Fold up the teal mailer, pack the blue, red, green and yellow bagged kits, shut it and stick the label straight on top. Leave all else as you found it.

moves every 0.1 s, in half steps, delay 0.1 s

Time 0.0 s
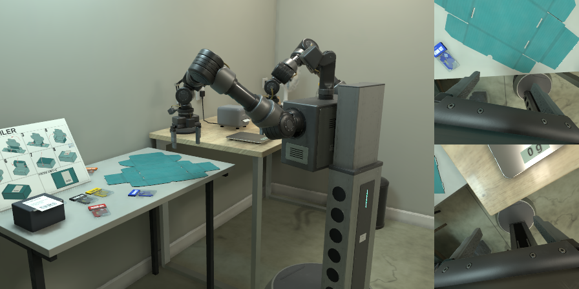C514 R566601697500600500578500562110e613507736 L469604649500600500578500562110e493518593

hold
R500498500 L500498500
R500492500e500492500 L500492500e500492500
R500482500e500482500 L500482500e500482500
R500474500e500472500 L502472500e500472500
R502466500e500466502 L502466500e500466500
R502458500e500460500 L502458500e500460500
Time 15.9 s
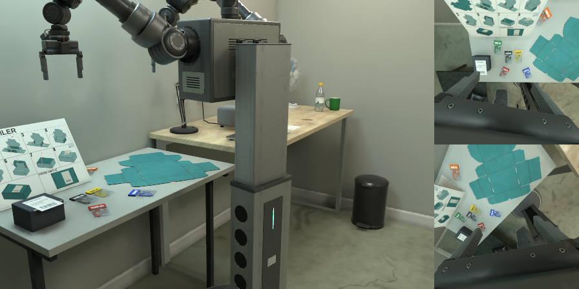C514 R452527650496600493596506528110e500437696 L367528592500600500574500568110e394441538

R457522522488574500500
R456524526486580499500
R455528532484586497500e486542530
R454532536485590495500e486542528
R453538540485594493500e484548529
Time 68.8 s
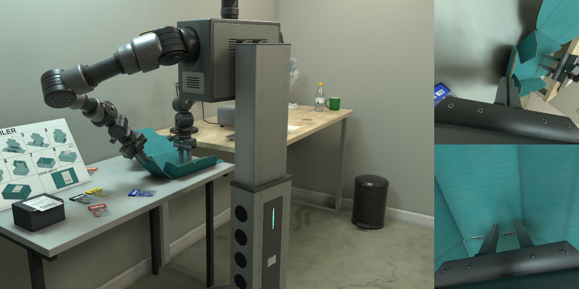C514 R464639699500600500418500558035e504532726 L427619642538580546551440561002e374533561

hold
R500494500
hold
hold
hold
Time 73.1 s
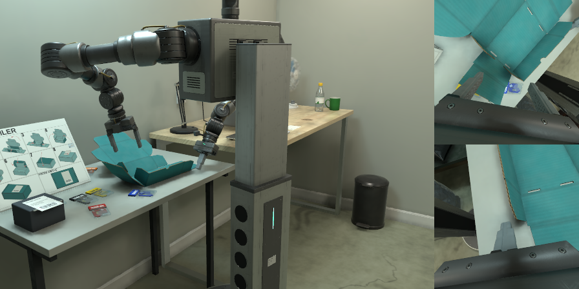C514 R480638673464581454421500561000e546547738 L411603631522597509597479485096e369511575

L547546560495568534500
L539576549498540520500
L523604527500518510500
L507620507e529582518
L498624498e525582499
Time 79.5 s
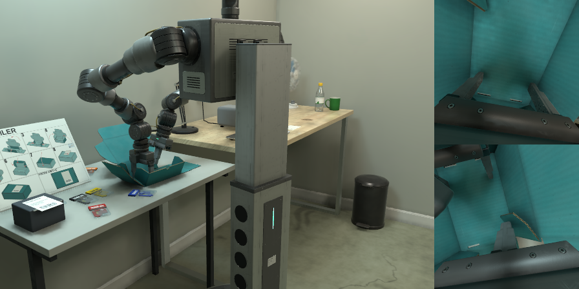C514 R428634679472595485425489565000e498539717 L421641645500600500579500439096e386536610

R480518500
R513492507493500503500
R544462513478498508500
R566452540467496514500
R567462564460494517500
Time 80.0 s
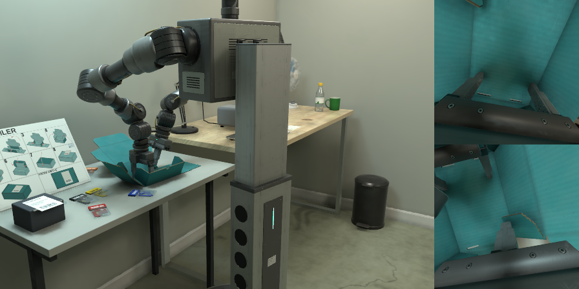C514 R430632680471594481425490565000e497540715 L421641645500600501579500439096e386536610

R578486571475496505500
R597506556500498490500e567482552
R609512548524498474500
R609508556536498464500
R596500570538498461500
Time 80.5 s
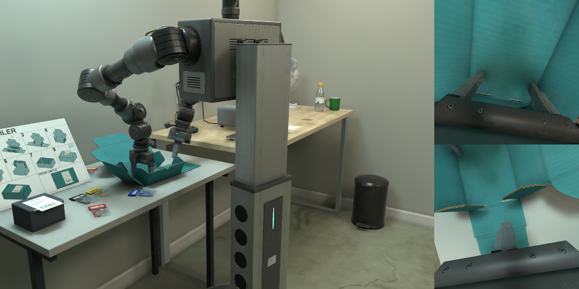C514 R453631695477595477423497564000e518536733 L421641645500600500579500438096e386536610

R580496569536498464500
R560496557528498473500
R541498541518500483500
R522500523508500491500
R510500512
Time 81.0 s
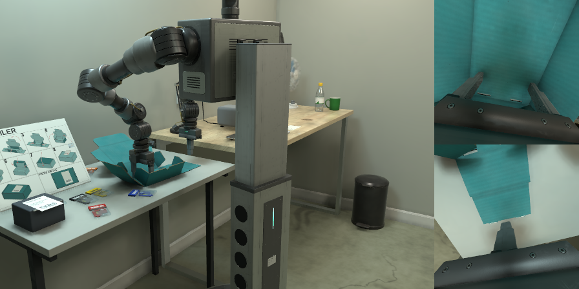C514 R470630708499600500422499563000e515529735 L421641645500600500579500438096e386536610

hold
hold
hold
R501514504e496502497
R504530509
R509548514
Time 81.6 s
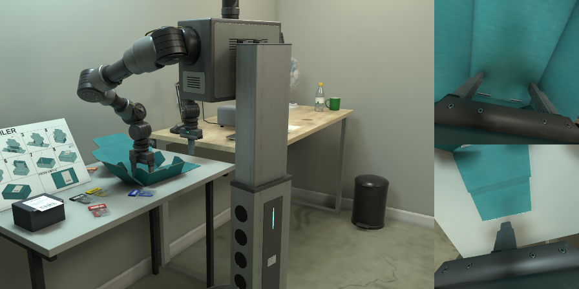C514 R471631709500600500422500562000e515529735 L421641645500600500579500438096e386536610

R511556516
R510546512
R501528506
R496516499
R493510495
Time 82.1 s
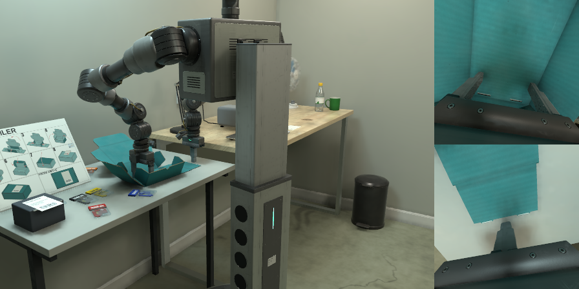C514 R473641712500600500422500562000e517535733 L421641645500600500579500438096e386536610

R490506490
R488504487
R488502487
hold
R495496497
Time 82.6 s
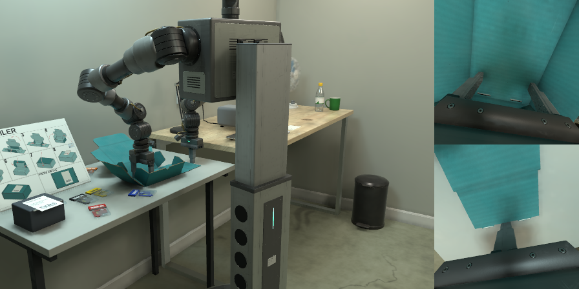C514 R472642710500600501422500562000e515536732 L421641645500600500579500438096e386536610

R495488497
R493476495
R489464492
R487450485
R485440483e484460507
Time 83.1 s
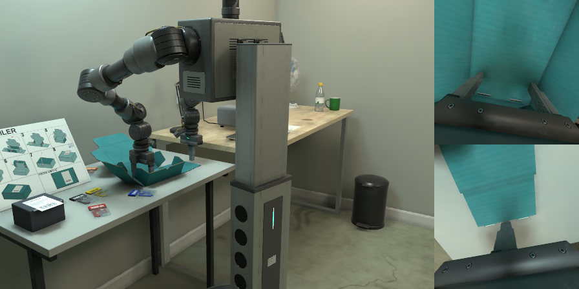C514 R471638709500600501422500562000e515534733 L421641645500600500579500438096e386536610

R480434480
R475434473
R470438466
R467442461
R463450458
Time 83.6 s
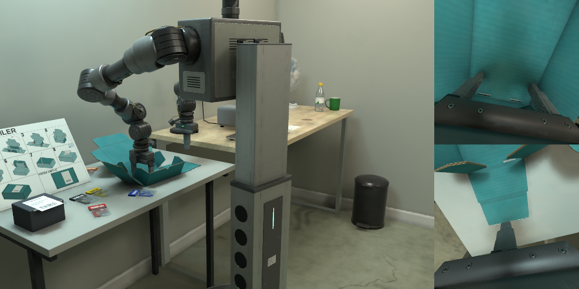C514 R465620702500600500422499562000e510524733 L421641645500600500579500438096e386536610

R462456458
R462466458e451466472
R470476466e456462475
R501500504e494478501
R534526545
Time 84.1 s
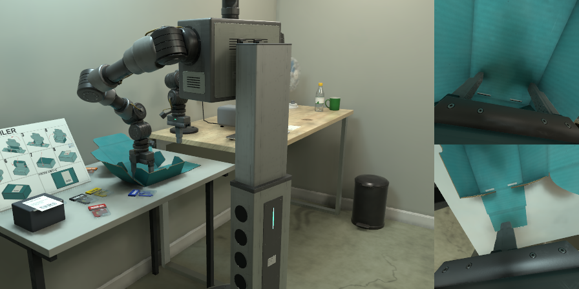C514 R457611692500600500422500562000e499516727 L421641645500600500579500438096e386536610

R553552570
R553564570496500501500 L498506498
R547554560481500513500 L496466497
R537532550468500526500 L495420497
R528512534473502523500 L493382496e468418496
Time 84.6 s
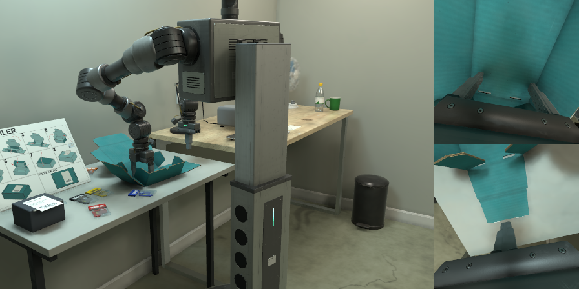C514 R469623707495600493422501562000e514522736 L421637645500600500579500438096e385535610

L492380490e471414494
R500498498497500504500 L477410473e469430473
L458450453
L459480451
R498500500 L471492464
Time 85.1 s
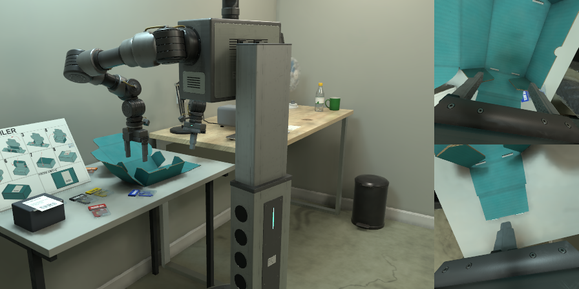C514 R471624710487598484422500563000e528524742 L417616641500600501579501438096e377518604

L489498482
hold
L502500500
hold
hold
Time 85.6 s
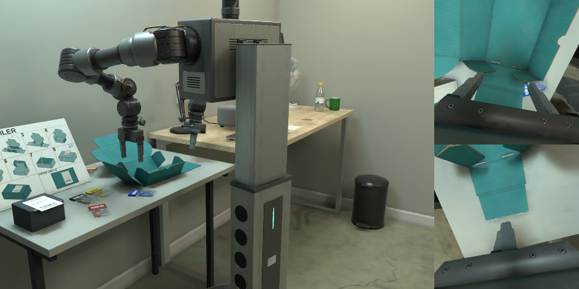C514 R471624710487598484422500563000e528524742 L413615636500600500579500439096e375516598

hold
hold
hold
R502500500
R502500498
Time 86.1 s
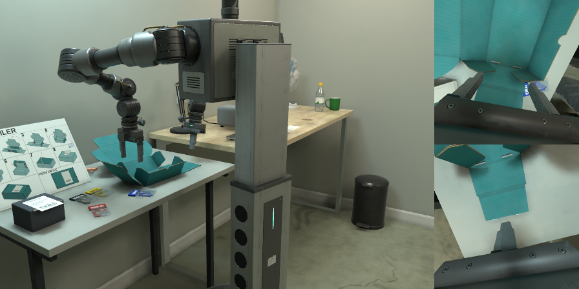C514 R471624710487598484422500563000e528524742 L413615636500600500579500439096e374516598

R502500498
hold
R502500500
hold
hold
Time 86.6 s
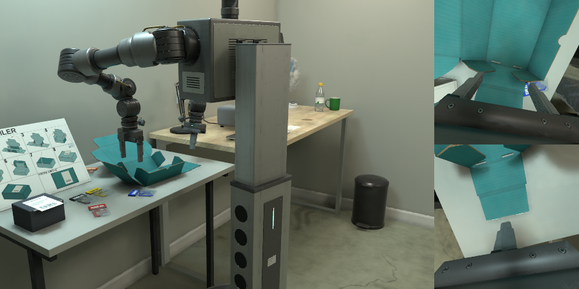C514 R472624710487598484422500563000e528524742 L413615636500600500579500439096e374516598

R500508500502500498500 L510500512
R500516500505500497500 L520502524
R502526500507500493500 L531508539
R503532505510500492500 L534522544
R501540504512500490500 L527554536
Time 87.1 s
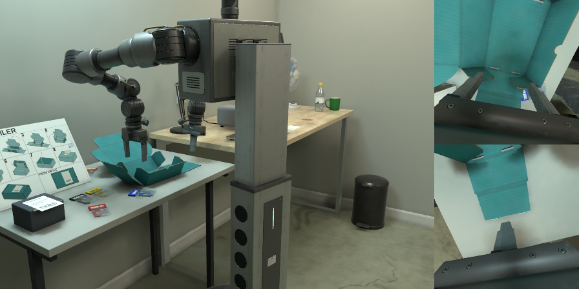C514 R472628710491599488422500563000e526526741 L417616641500600500579500439096e377518604

R503546505515500489500 L516588520e528560524
R504552503516500489500 L505606505e527570509
R502550500516498489500 L500606500e526570501
R500538500 L500574500
R500524500505500497500 L500542500
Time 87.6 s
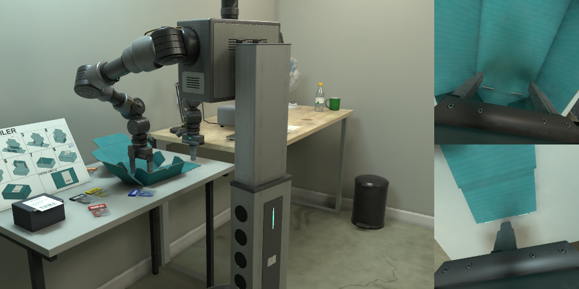C514 R472640711500600500422500562000e517532735 L420638645500600500579500439096e384532610

R500514500 L500520502
R499510496 L502518500
R492506490 L502518498
R487504485
R486502487
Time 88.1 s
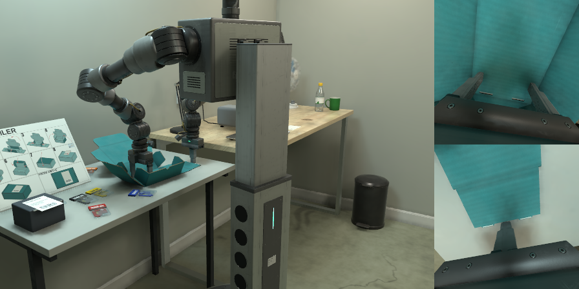C514 R472642710500600501422500562000e514535732 L420641645500600500579500439096e385535609

R489502492
R489496492
R489490492
R488476489
R486462487
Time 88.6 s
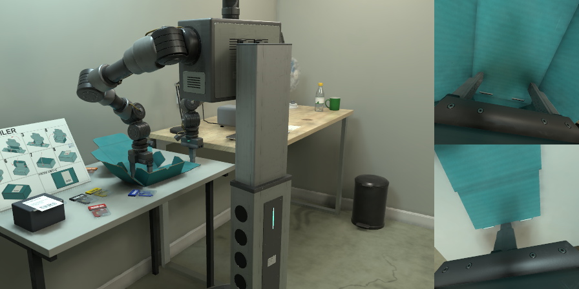C514 R472641709501600502422500563000e513535731 L420641645500600500579500439096e385536609

R481448482
R478438477
R473432470
R470432466
R465436460
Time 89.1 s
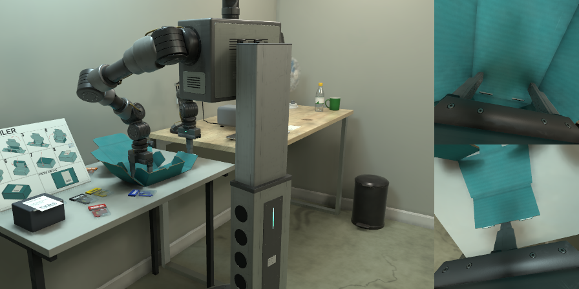C514 R468627705501600501422500562000e511528733 L420641645500600500579500439096e385536609

R462440458
R462448456
R462454456e458470477
R462464456e454470473
R468476465e462472476
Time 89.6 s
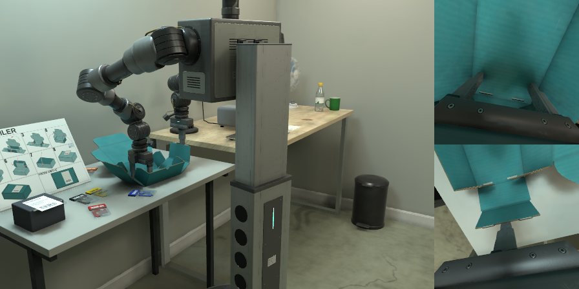C514 R461615696500600501422500562000e503520730 L420641645500600500579500439096e385536609

R499502504e500490502
R532526545e541508531
R552550567e561524541
R552562567496500501500
R542550555486500509500
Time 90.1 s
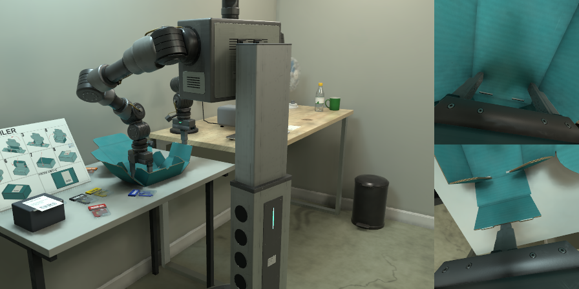C514 R463616699500600501422500562000e505519731 L420641645500600500579500439096e385535609

R532530543476500520500
R522512531476500520500
R514506521483500515500
R506504511490500508500
R499502504
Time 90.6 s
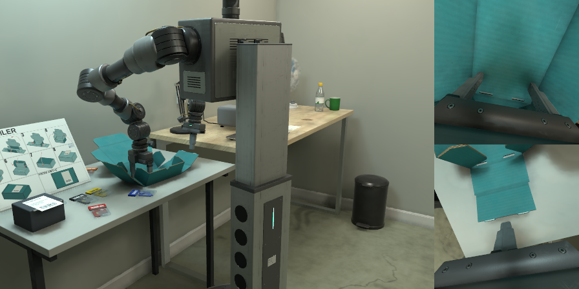C514 R471624709488598485422500562000e526524741 L420641645500600500579500439096e385535609

hold
hold
hold
hold
hold
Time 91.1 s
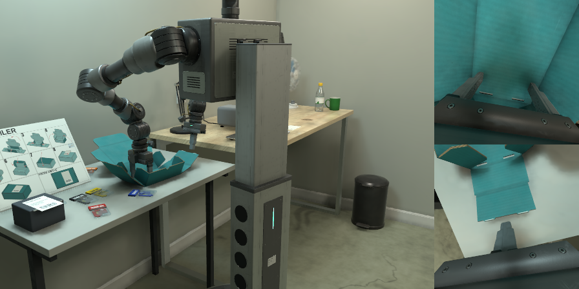C514 R471624709487598484422500562000e528525742 L420641645500600500579500439096e385535609

R496502501
hold
R496502501
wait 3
L502500498500500500496
L502480498
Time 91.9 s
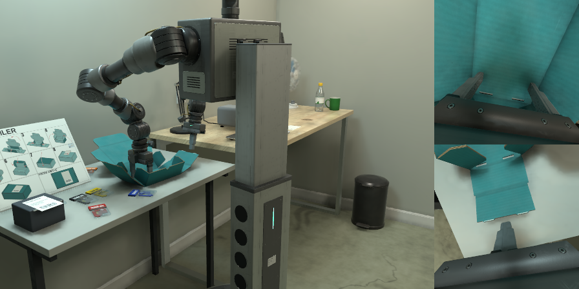C514 R471624709487598484422500562000e528525742 L420641645500600500579500439096e385535609

L500446500
L496416497e476442497
L497404495e474434497
L495408493e476434495
R500500500 L480420486497500495500e473436480
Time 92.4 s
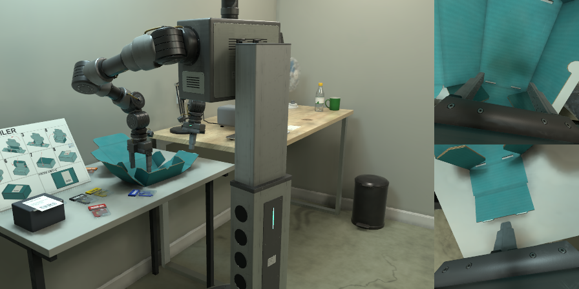C514 R471624709487598484422500562000e528525742 L420630645500600500579500439092e381526609

L460440476493500493500
L443476470492500490500
R500502500498506498500 L436508471492502490500
R500510500485536493500 L457524481
R500520500470568486500 L483522493
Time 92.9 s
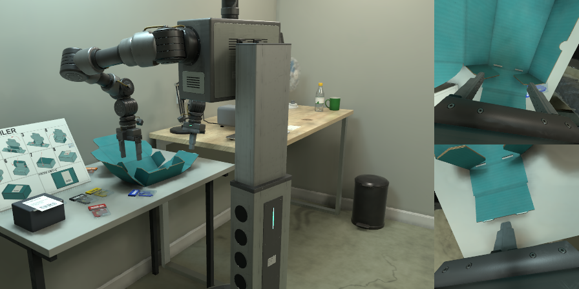C514 R471624709488598484423501563000e528525742 L410616639506600496578493438092e375516600

R504526503463588482500e531538498 L500518500
R504524503461592482500 L504516503500500500500
R502524502461592482500 L511512494
R498524498461592482500 L518512483500500500500
R495522495463592482500 L523516478505500507500
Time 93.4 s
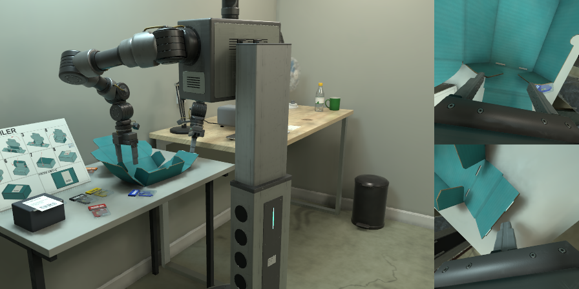C514 R471629710484593467475529592000e535534741 L408620639506600496578492438092e375518598

R492520490463588482500 L522520480508500512500
R489516485468576486500 L517518487506500509500
R484510480476556489500e525530489
R482506480487532495500
R482502480
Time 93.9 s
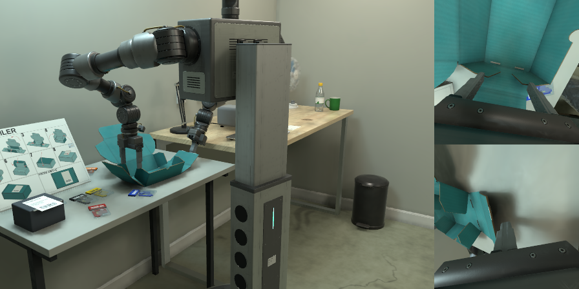C514 R469634707467584457548554569000e546546738 L412622635499600501578501438092e375521597

R489502485
hold
hold
hold
R498500500 L500514500500500498460
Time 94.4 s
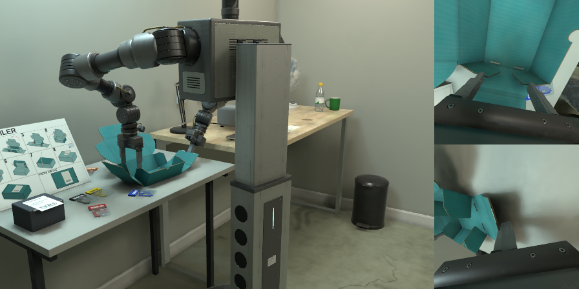C514 R467634704465583456552556565000e546548737 L412622635500600500578501438092e375521597

L500520500
L500522500
hold
hold
hold
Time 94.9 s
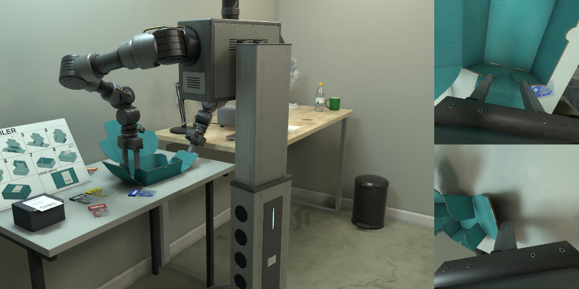C514 R467634704465583456552556565000e545548737 L412623635500600501578500438052e375522597

hold
hold
hold
L500518498498500500468
L500528498
L505530503
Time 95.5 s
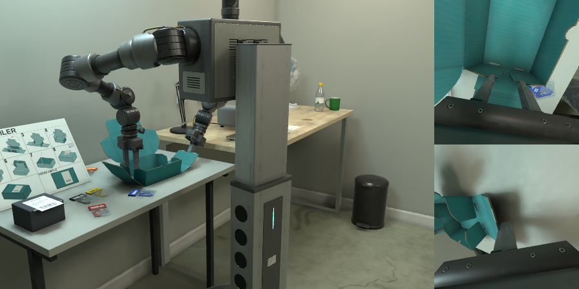C514 R467634704465583456552556565000e545548737 L412624635500600501578500438050e375523597

L508530510
L508530510
hold
hold
hold
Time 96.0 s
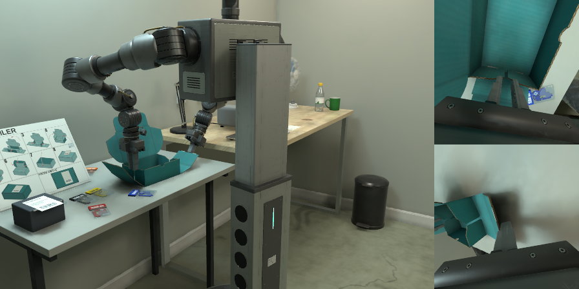C514 R467634704465583456552556565000e546548737 L414626636501600500578499438020e377525599

hold
hold
hold
R488480487493500505500
R476460475485500511500
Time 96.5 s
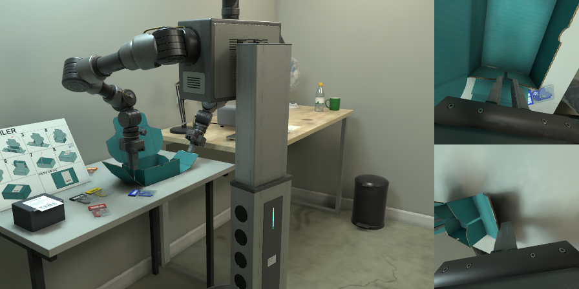C514 R467634704465583456551556565000e545548737 L414626636501600500578499438020e377525599

R470448467485500511500
R472452468491500506500
R473460470498500500500
R477470473503500496500
R482480480505500495500
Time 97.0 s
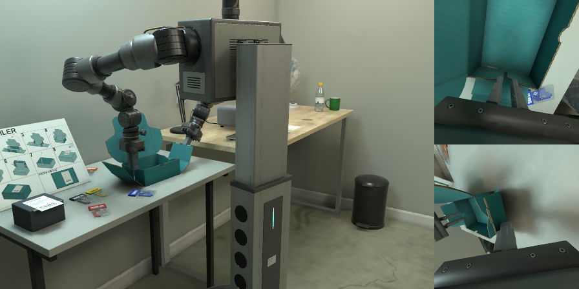C514 R460622696460577451548563560000e546547738 L414626636501600500578499438018e377525599

R486488487505500497500
R491494494
hold
hold
R500502502508500491540
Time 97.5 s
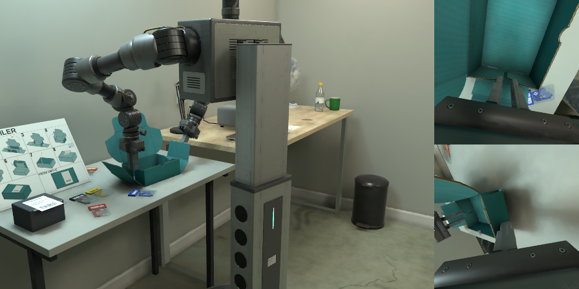C514 R459620694462579453549561562000e542545738 L414626636501600500578499438019e377525599

R499502504517500485540
R493504495522500482540e445476497
R481506482524500480540
R465502458527500477529
R451498441529500477500
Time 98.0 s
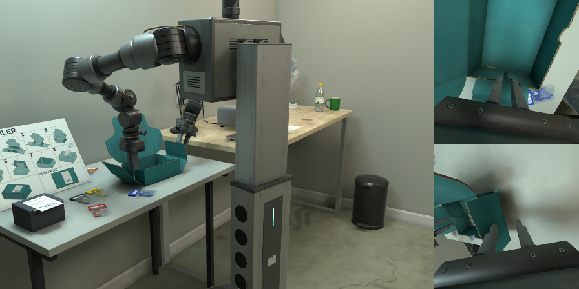C514 R457620692473590466556544570045e533541737 L414626636501600500578499438019e377525599

R446500434522498484500
R447506437512498490500
R456518446507500493500
R462526454505500495500
R475536471506500491500
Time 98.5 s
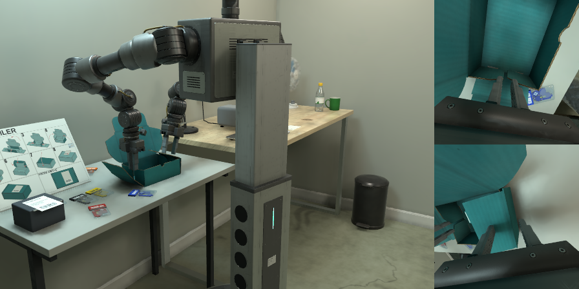C514 R446621678482596478560529575052e508541725 L414626636501600500578499438019e377525599

R487544485509500487500
R495548497514500480500
R500548502517498475500
R501544504518498473500
R501540504515498474500
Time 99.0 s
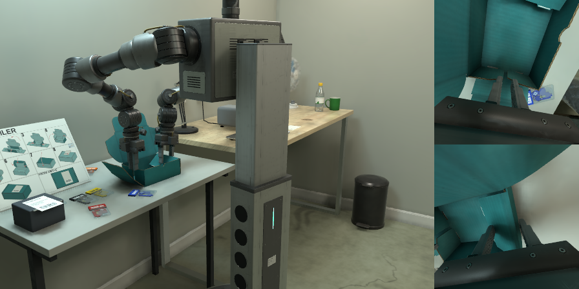C514 R443631674497599488562512577052e496543713 L414626636501600500578499438019e377525599

R501538504512498482500
R501532504508500491500
R501522504
R499510504
hold
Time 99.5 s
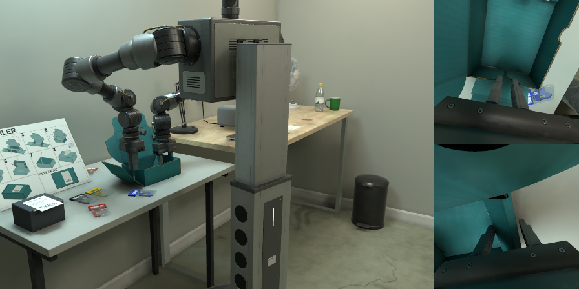C514 R444638675507600495563500578052e488544701 L414626636501600500578499438019e377525599

hold
R504500509500500498460e500492508
R509500516500500498460
R509498516500500500460
R506496511500500500460
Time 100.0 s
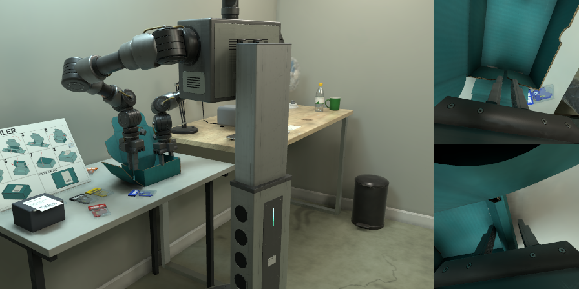C514 R445639676507600495562499578040e488543702 L414626636501600500578499438019e377525599

R503494507500500500467
R500496502
hold
hold
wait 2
R496506497498500500506
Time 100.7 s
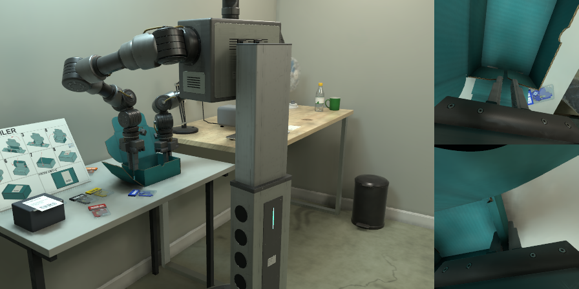C514 R446638678507600495562499578009e490543704 L414626636501600500578499438019e377525599

R496512497 L496506499502498502500
R496518497 L496462497502490500500e489470494
R496522497 L491414492501476494500e474434475
R496520497 L470400467504444482500
L447420437503414474500
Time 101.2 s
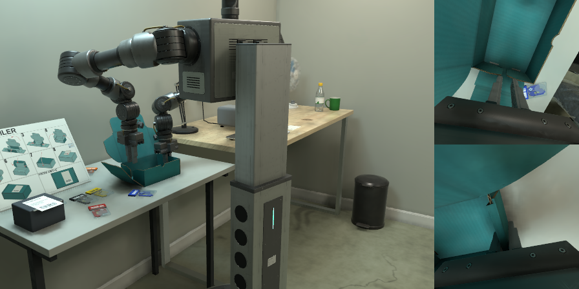C514 R445640678507600495562500578009e489544704 L413615635504600501585498447019e375519597

L427450408502398468500
R500510498 L420476398503396466500
L415492393503394464500e517486291
L422504401505398466500e534490317
R500510498500500500500 L444530432504406470500e533502376
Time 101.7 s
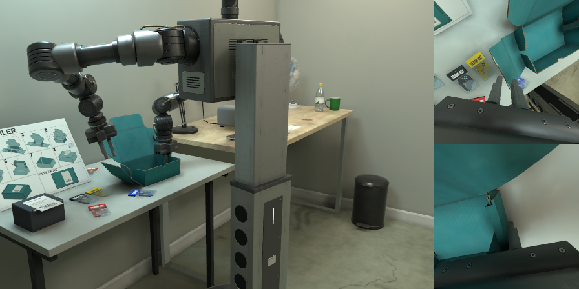C514 R445640678507600495562500578009e489544703 L395606612524596517591472529019e370511552

L472560468503420476500
L493562496502442482500
L503546507502462488500
L505524507501480494500
hold
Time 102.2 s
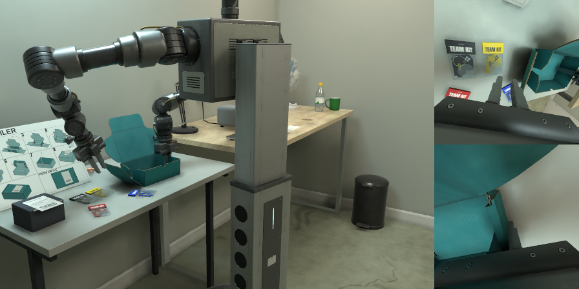C514 R445640678507600495562500578009e489544703 L390618606527590533557457570019e375515535

hold
hold
hold
L500502502
L499502504
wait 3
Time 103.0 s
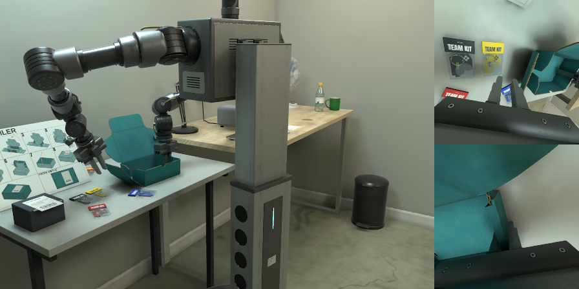C514 R445640678507600495562500578009e489544703 L390618607526590534556457571019e375516535

L512512521510500492481
L529520540519500485500
L538520553519500485500
L538510553515500489500
L536498546512500490500
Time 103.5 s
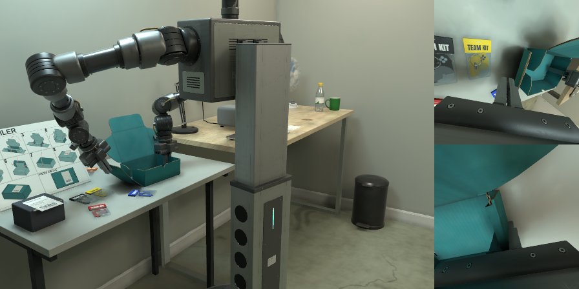C514 R445640678507600495562500578009e489544703 L396621614533584543552446566000e375520537

L527490536512500490500
L516490522509500494500
hold
hold
hold
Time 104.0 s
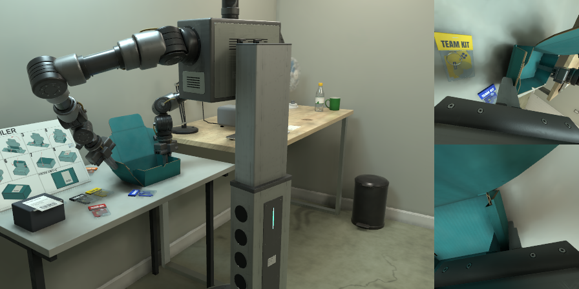C514 R445640678507600495562499578009e489544703 L400619620537579548549439562000e375522539

hold
L502506502491500506540
L502508502483500513540
L508508512476500516540
L518510524474500517536e483502566
